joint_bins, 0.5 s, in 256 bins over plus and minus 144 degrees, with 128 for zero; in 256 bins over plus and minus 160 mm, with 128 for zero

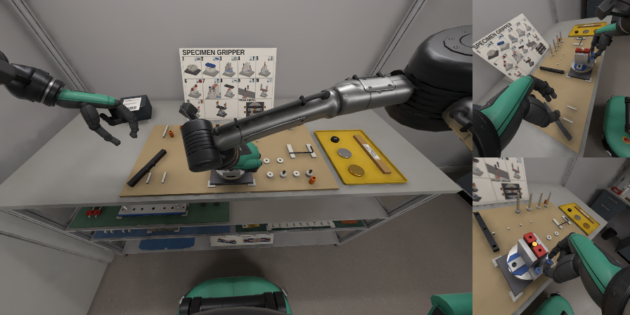R joints 110 17 -105 117 69 -106 163, 430 -24 107, 23 11 -97, 49 -87 2, 9, tips 15 30 124, 15 65 126, 6 43 73, -10 40 66, -22 39 59. L joints 58 69 -36 98 109 -80 -16, 480 273 181, -25 -24 -94, -70 71 0, 26, tips 15 -26 124, 24 -67 126, 6 -68 125, -10 -40 66, -21 -39 59. Torso joints 227. Base. Head -3 40. Camera 147 -4 456, 67 -4 -74, -5 -100 1

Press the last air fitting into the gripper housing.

132 126 127 124 135 129 126 1 128 135 128 130 118 128 128 128 129 128 128 128 128 128 128 128 128 128 128 128 128 128 69 128 128 128 128 128 128 128 128 128 128 128 128 128 128 128 129 128 128 128 128 128
